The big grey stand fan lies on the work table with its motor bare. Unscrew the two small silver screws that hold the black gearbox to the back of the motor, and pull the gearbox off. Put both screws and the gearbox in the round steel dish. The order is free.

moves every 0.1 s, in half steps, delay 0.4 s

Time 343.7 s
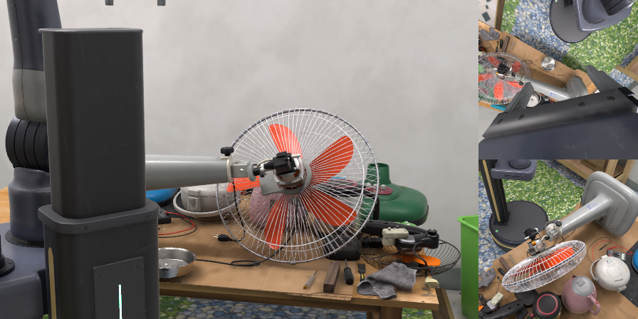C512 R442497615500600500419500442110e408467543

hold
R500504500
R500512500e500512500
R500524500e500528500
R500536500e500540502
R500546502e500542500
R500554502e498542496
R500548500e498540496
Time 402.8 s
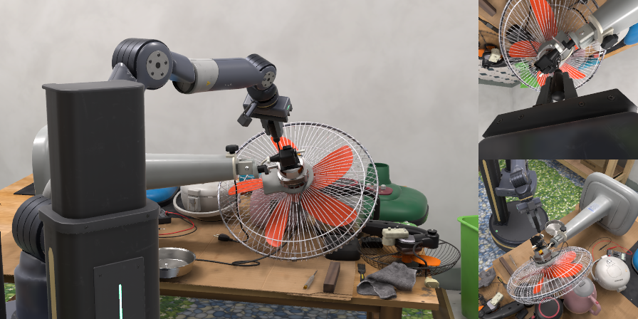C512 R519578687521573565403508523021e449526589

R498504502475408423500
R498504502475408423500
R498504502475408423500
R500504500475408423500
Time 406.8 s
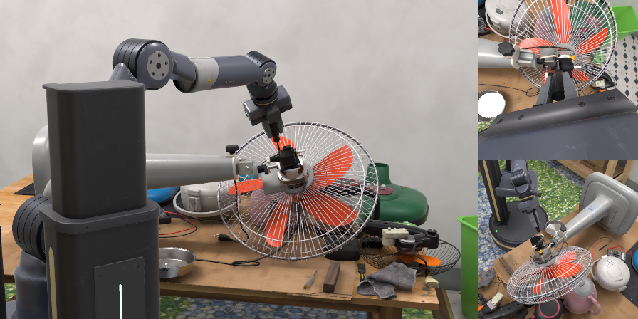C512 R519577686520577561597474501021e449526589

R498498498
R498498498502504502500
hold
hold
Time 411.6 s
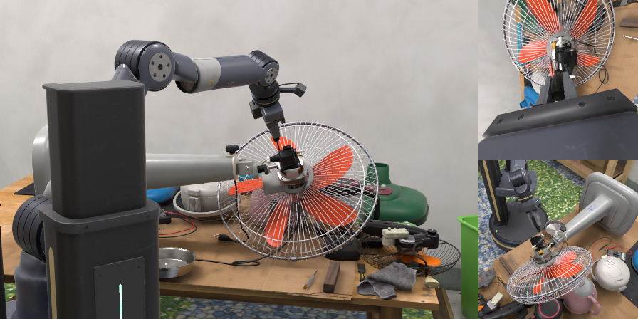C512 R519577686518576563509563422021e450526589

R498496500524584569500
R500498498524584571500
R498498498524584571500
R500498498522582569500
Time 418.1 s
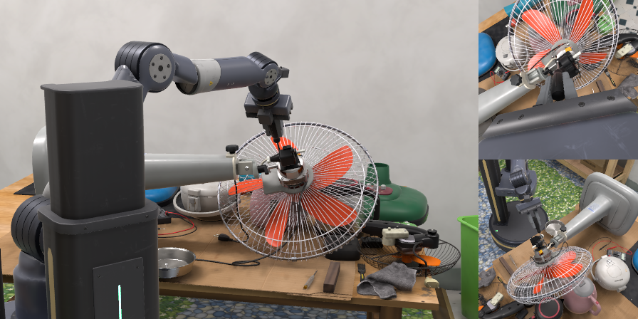C512 R520578686519576562595501469021e450528591

R501534516491478484500
hold
R501534516496496498500
hold
hold
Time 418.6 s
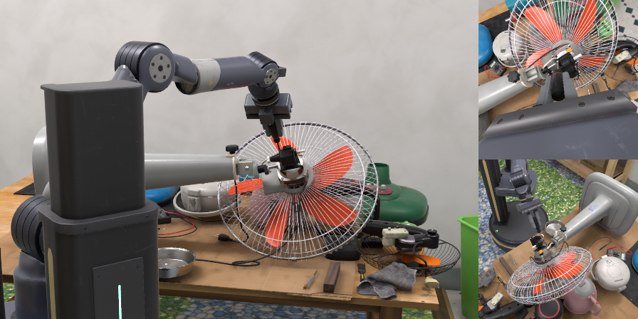C512 R520578687520576562597491479021e450527591

R501532518492482488500
R501534518489470478500
R501534518491476484500
hold
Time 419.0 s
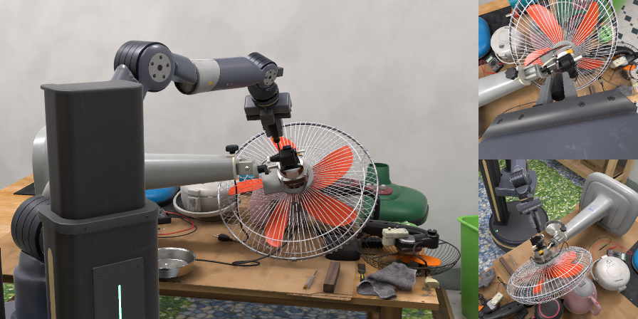C512 R520578686520576562598489481021e450527590

hold
hold
R501532518491480484500
R501532518487464472500
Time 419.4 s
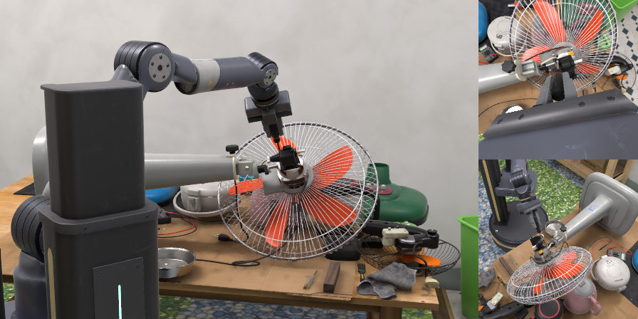C512 R520578686520576562598479494021e450527590

R501532518489472480500
hold
R501534518496494498500
hold
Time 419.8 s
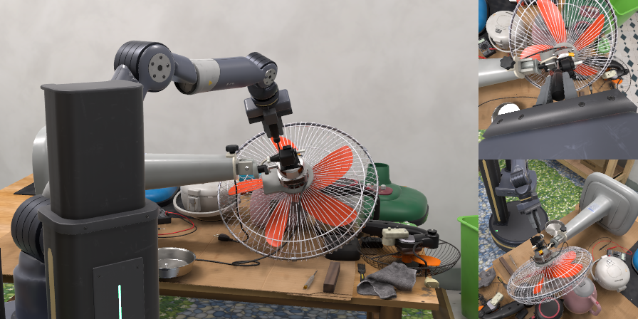C512 R520578687521576562595469506021e450527591

hold
R501534518492484488500
R501534518491474480500
R501534518492480486500
hold
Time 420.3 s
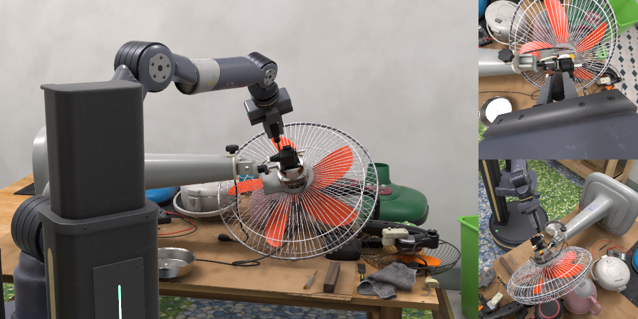C512 R520578687521576562594466510021e450527591

hold
R501534518492486490500
R501536518491476484500
R501536518492480486500
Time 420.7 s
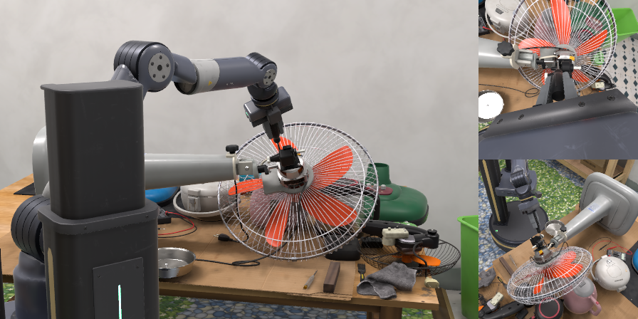C512 R520578687521576562589459520021e450527590

R501536518494490494500
hold
hold
R499534520494490494500
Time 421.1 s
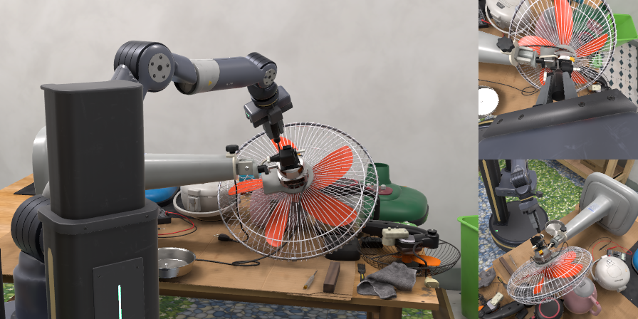C512 R520578687521576562584453528021e450527590

R497534520492482488500
R497534520492480486500
R499534520492480488500
R499534520494486494500
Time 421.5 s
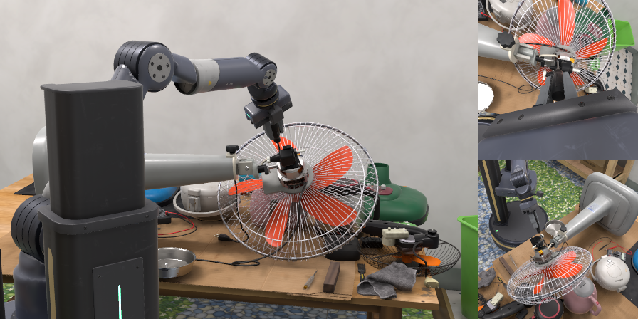C512 R520578687521576562581451531021e450527591

hold
R499534518
hold
hold
